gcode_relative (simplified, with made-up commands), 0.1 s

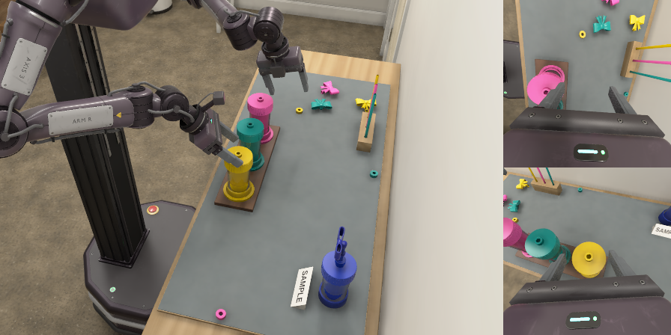R 358 -118 969, 63 24 -74, 37 -93 2, 82. L 441 129 994, 26 14 -95, 96 3 27, 85. Base. Camera 614 -995 1823, -17 69 -71, 97 24 1

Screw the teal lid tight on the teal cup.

T1 G91 G1 X-12.4 Y10.8 Z4.1 A-0.4 B-3.9 C2.9 S81.9
T2 G91 G1 X-9.5 Y-17.6 Z-0.6 A-2.5 B1.1 C7.9 S84.6
